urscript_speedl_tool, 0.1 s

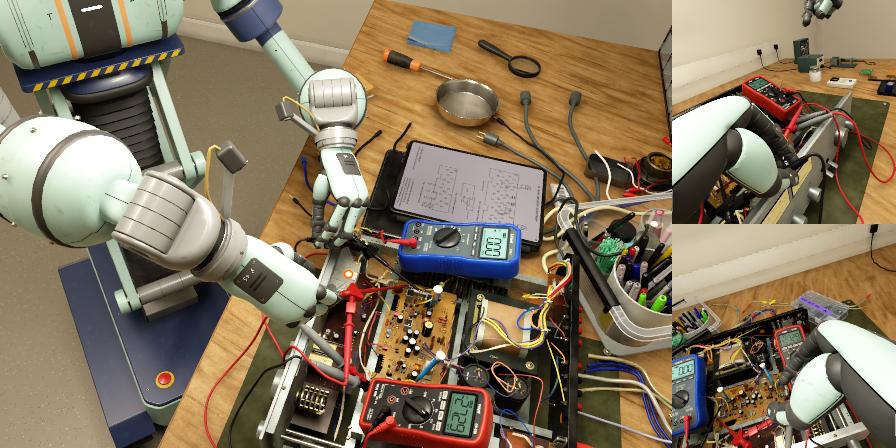R 7 566 407, 35 74 57, 70 19 -69, 12, tips 15 28 124, 15 65 125, 6 43 74, -10 40 66. L 13 708 588, -29 86 -41, -55 20 81, 4, tips 16 -36 124, 24 -54 126, 7 -56 125, -10 -43 56. Camera 879, 4 75 66, 100 -5 0

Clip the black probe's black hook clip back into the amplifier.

speedl(in_tool([0.000, 0.000, 0.000, 0.00, 0.00, 0.00]), a=5) # right
rq_move(226) # right
set_thumb([0.000, 0.000, 0.000]) # right
set_index([0.000, 0.000, 0.000]) # right
set_middle([0.000, 0.000, 0.000]) # right
set_ring([0.000, 0.000, 0.000]) # right
speedl(in_tool([0.009, -0.015, 0.008, -0.25, -0.28, -0.12]), a=5) # left
rq_move(255) # left
set_thumb([0.000, 0.000, 0.000]) # left
set_index([0.000, 0.000, 0.000]) # left
set_middle([0.000, 0.000, 0.000]) # left
set_ring([0.000, 0.000, 0.000]) # left
